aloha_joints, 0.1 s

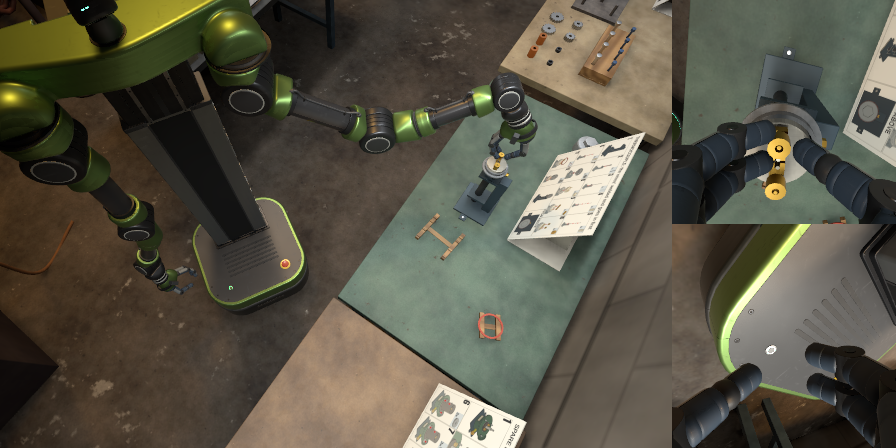R joints 101 -5 30 40 -41 95, 100 -253 403, -4 54 -84, -72 57 40, 29, tips 0 -24 145, 12 23 147, -12 23 146. L joints 68 51 68 19 -83 154, 379 852 1024, 2 0 -100, 78 62 2, 12, tips 0 15 145, 12 -14 146, -12 -14 146. Torso joints 580. Base. Camera 788 142 2042, -37 15 -92, 41 91 -2
[1.184, 0.886, 1.195, 0.337, -1.443, 2.696, 0.09, 0.000, 0.015, 0.145, 0.012, -0.014, 0.146, -0.012, -0.014, 0.146, 1.769, -0.091, 0.530, 0.692, -0.708, 1.663, 0.23, 0.000, -0.024, 0.145, 0.012, 0.023, 0.147, -0.012, 0.023, 0.146, 0.580, 0.000, 0.000, 0.000]

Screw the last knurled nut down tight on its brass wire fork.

[1.163, 0.875, 1.216, 0.210, -1.418, 2.862, 0.04, 0.000, 0.011, 0.145, 0.012, -0.011, 0.146, -0.012, -0.011, 0.146, 1.770, -0.092, 0.530, 0.692, -0.709, 1.663, 0.23, 0.000, -0.024, 0.145, 0.012, 0.023, 0.146, -0.012, 0.023, 0.146, 0.580, 0.000, 0.000, 0.000]
